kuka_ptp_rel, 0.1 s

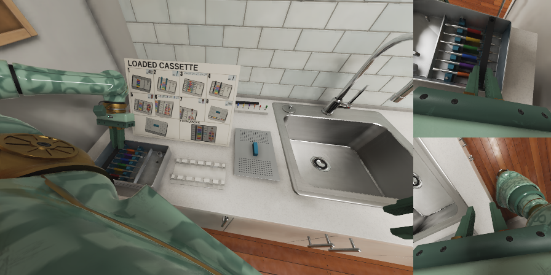R joints 99 58 -79 130 -123 123 110, 364 -230 169, 0 0 -100, -99 -17 0, 30. L joints 43 101 -61 109 149 -116 69, 202 486 56, -53 -23 -82, -41 91 0, 13. Torso joints 343. Base. Head 34 50. Camera 128 43 465, 53 36 -77, 55 -83 0

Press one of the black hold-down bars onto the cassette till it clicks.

L: PTP_REL {A1 -0.09, A2 -0.10, A3 -0.34, A4 -0.09, A5 -0.47, A6 0.55, A7 -0.43}
L: GRIP(0.4)
